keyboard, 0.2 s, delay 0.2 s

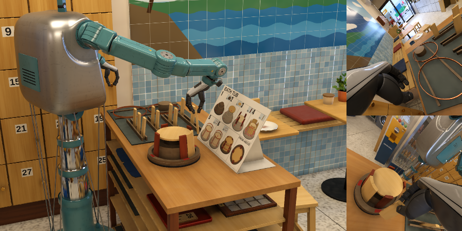R 96 667 1957, 3 100 1, -100 3 3, 6, tips 15 35 124, 21 56 125, 4 56 125. L -364 688 2521, 0 100 0, -82 0 -57, 20, tips 15 -29 125, 21 -64 126, 4 -64 125. Base. Camera 864, 0 33 94, 100 1 0

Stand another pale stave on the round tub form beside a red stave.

R> a1 f19 s10 q1 x6 L> x1
